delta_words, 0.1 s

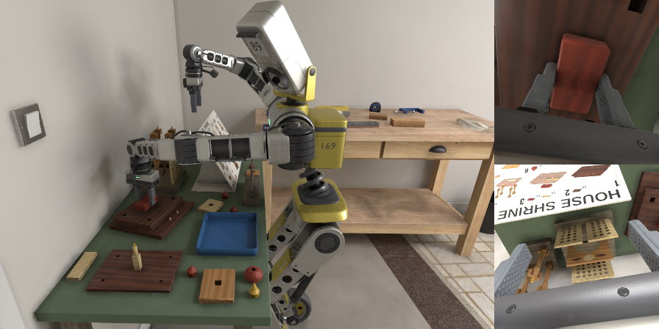R -209 277 1281, 0 100 0, -1 0 -100, 110. L -373 569 1007, 0 100 0, -95 0 31, 43. Base. Camera 633, 0 39 92, 100 0 0

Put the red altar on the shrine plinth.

R right 0 L down 1 open 17 B500500500
